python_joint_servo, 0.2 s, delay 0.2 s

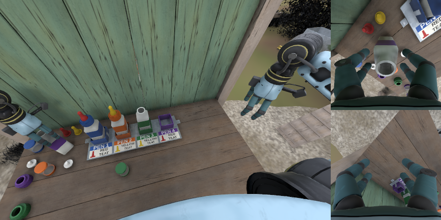R joints -33 78 48 123 -90 107 69, 345 -410 240, 0 0 -100, -73 68 0, 67, tips 19 -42 131, 19 42 131, -19 42 131, -19 -42 131. L joints 83 72 -91 93 -92 83 -111, 472 410 135, -1 0 -100, -66 -75 0, 68, tips 18 42 131, 19 -42 131, -19 -42 131, -19 42 131. Torso joints 701. Base. Camera 126 -18 614, 60 -15 -79, -24 -97 0
right.servo_j([-0.570, 1.368, 0.836, 2.145, -1.575, 1.872, 1.196])
right.gripper.move(0.067)
right.move_thumb(0.019, -0.042, 0.131)
right.move_index(0.019, 0.042, 0.131)
right.move_middle(-0.019, 0.042, 0.131)
right.move_ring(-0.019, -0.042, 0.131)
left.servo_j([1.455, 1.265, -1.589, 1.617, -1.610, 1.449, -1.941])
left.gripper.move(0.068)
left.move_thumb(0.018, 0.042, 0.131)
left.move_index(0.019, -0.042, 0.131)
left.move_middle(-0.019, -0.042, 0.131)
left.move_ring(-0.019, 0.042, 0.131)
torso.move(0.701)
base.move(0.000, 0.000, 0.000)

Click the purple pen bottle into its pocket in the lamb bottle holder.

right.servo_j([-0.570, 1.367, 0.837, 2.145, -1.575, 1.872, 1.195])
right.gripper.move(0.068)
left.servo_j([1.416, 1.257, -1.603, 1.609, -1.625, 1.393, -1.939])
left.move_index(0.019, -0.043, 0.131)
left.move_ring(-0.019, 0.043, 0.131)
